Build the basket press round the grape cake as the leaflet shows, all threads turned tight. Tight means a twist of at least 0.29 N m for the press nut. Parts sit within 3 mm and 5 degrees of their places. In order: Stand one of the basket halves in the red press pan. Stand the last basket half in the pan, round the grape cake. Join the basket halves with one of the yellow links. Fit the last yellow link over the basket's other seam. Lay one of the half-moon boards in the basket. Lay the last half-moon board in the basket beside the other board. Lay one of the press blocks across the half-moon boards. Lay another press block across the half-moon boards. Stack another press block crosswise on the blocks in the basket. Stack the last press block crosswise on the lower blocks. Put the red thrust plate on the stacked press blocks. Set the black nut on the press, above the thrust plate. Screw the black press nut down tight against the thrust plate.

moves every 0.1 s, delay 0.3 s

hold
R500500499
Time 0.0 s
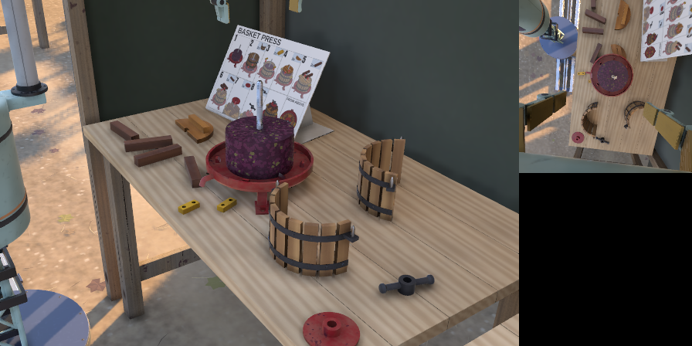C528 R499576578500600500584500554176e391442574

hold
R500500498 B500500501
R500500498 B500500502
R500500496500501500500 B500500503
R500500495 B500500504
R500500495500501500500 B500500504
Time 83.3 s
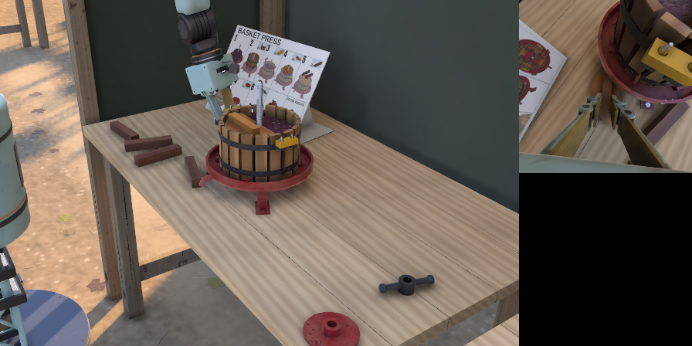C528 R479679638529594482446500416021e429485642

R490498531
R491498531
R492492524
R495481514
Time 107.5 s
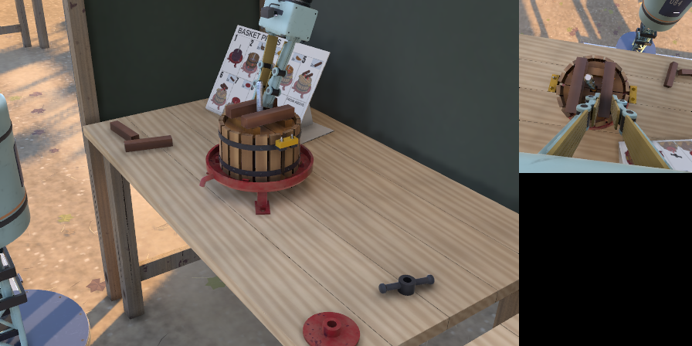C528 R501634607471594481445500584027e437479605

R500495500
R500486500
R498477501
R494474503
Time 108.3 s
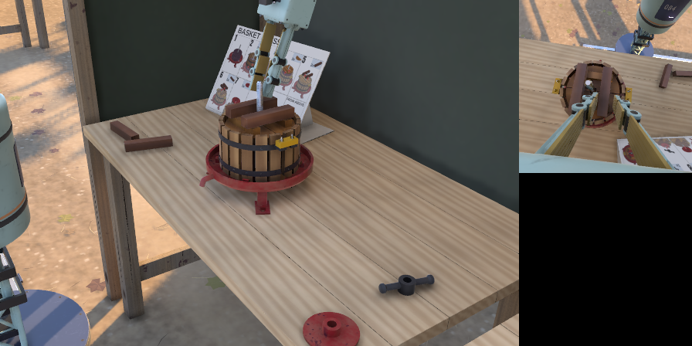C528 R498624608472594482446500584040e431473605

R451516528500505501500
R451519529500505501500
R451520528501505501500
R452522528501505501500
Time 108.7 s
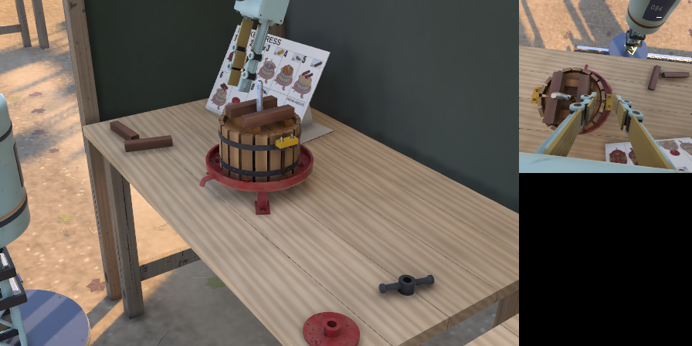C528 R481628619471594482450501587046e423466611

R452523527501506501500
R452523528501506501500
R453525527502506501500
R454527527502505501500
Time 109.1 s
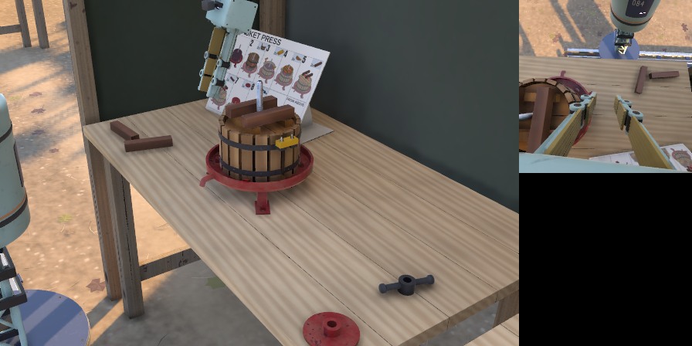C528 R460637631471594484456502590046e417464619

R456530526502505502500
R457532525502505502500
R461536523502506501500
R465539521501505501500
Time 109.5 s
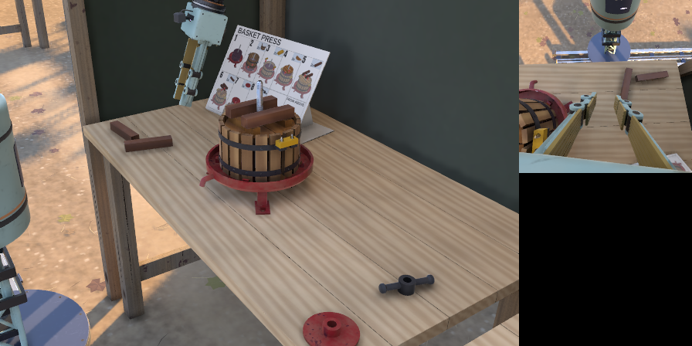C528 R441648642470594486463502593046e415465629

R474538516501504501500
R484534510502503501500
R492525504
R497516502
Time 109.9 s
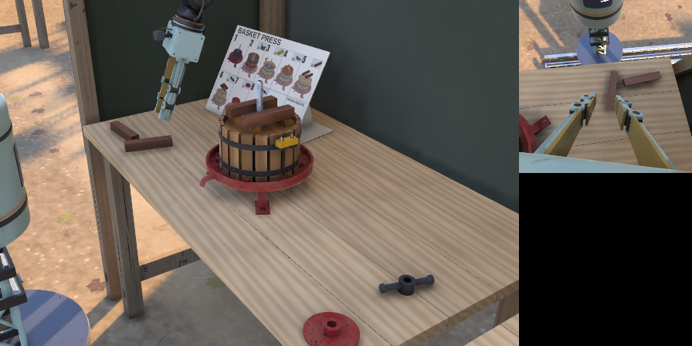C528 R427663650468594487469502595046e418473640

R499509501
hold
hold
hold
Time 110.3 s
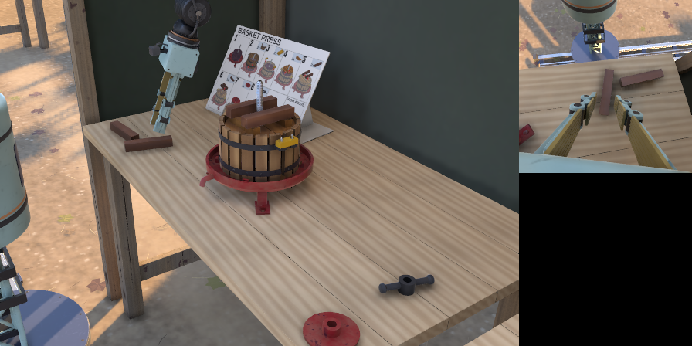C528 R425671652467594489470500595046e422479643

R500506501
R500514501
R500521501
R499523500
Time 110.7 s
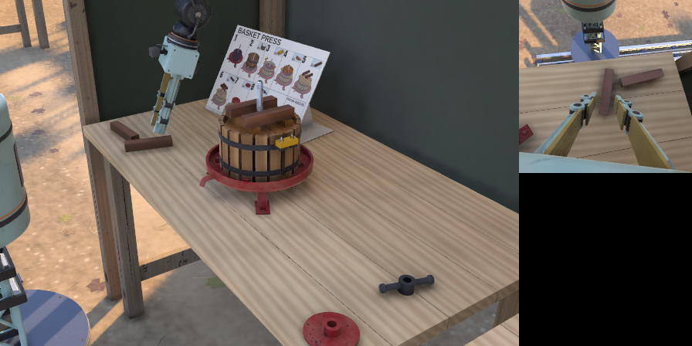C528 R425672652468594490470500595046e423479643

R499520500
R500515500
hold
R500502500
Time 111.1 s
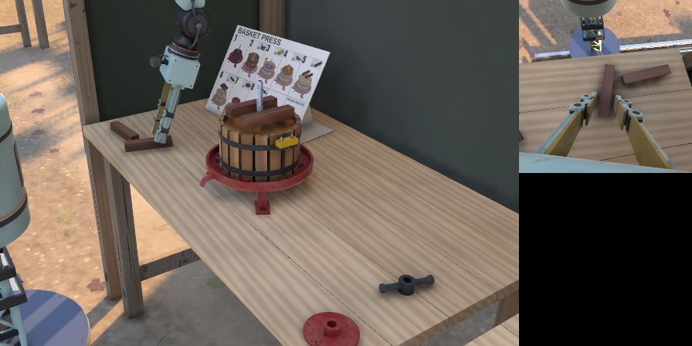C528 R425681652467594490470500595046e428487646

hold
hold
hold
R500500500500500500460
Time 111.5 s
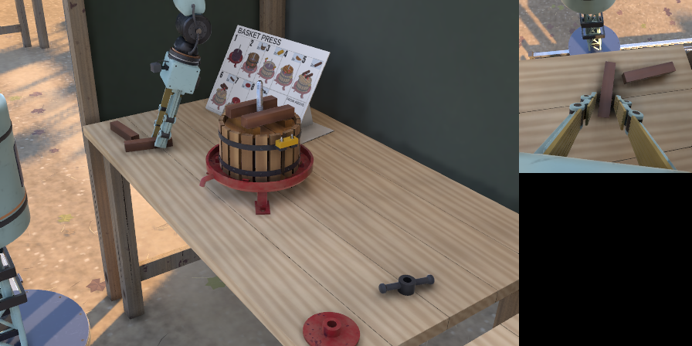C528 R425682652467594490470500595046e429488647

R500500500500500500460
R500500500500500500460
R500500500500500500460
R500500500500500500467
hold
